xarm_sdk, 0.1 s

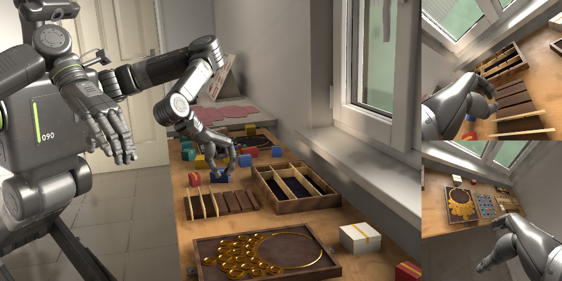R 486 -131 257, 0 0 -100, 100 0 0, 96, tips 15 -12 123, 21 106 124, 4 106 125, -13 107 122, -28 104 102. L 481 223 91, 4 7 -100, -52 -85 -8, 12, tips 15 -33 124, 24 -60 126, 6 -61 125, -10 -41 66, -22 -40 59. Base. Camera 1087 -567 466, -60 75 -28, 79 61 -8
right.set_servo_cartesian([486.1, -131.5, 257.5, -179.7, 0.1, 90.0])
right.set_gripper_position(850)
right.move_thumb(14.9, -12.0, 123.1)
right.move_index(21.1, 105.6, 124.2)
right.move_middle(3.9, 106.3, 125.3)
right.move_ring(-12.5, 106.7, 121.6)
right.move_little(-28.2, 104.3, 102.2)
left.set_servo_cartesian([480.9, 222.8, 90.8, -175.6, 0.2, -31.3])
left.set_gripper_position(111)
left.move_thumb(15.1, -33.2, 124.1)
left.move_index(24.0, -60.5, 125.5)
left.move_middle(6.2, -60.9, 125.2)
left.move_ring(-9.7, -40.7, 66.1)
left.move_little(-21.8, -39.8, 58.7)
base.move(0.0, 0.0, 0.0)

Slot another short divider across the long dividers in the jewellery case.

right.set_servo_cartesian([486.2, -131.4, 257.3, -179.7, 0.1, 90.0])
left.set_servo_cartesian([470.7, 192.5, 76.7, -176.0, -0.1, -42.2])
left.set_gripper_position(108)
left.move_thumb(15.0, -32.7, 124.4)
left.move_middle(6.2, -60.4, 125.1)
left.move_ring(-9.7, -40.8, 66.3)
left.move_little(-20.9, -38.9, 59.6)
base.move(0.0, 0.1, 0.0)
